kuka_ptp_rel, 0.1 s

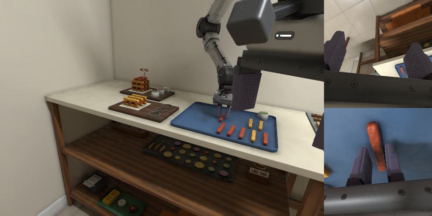R joints -9 48 -73 108 4 -59 40, 69 -239 32, 0 0 -100, 59 -81 0, 24. L joints 29 36 -44 104 46 -100 44, 461 229 265, 0 0 -100, 0 -100 0, 94. Torso joints 671. Base. Camera 680 353 346, -42 -84 -35, -90 44 4

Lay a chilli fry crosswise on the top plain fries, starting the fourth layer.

R: PTP_REL {A1 -0.01, A2 -0.34, A3 -0.01, A4 -0.59, A5 -0.08, A6 0.29, A7 -0.04}
R: GRIP(20.9)
L: PTP_REL {A1 -0.01, A2 0.06, A3 0.02, A4 0.02, A5 0.02, A6 -0.01, A7 -0.02}
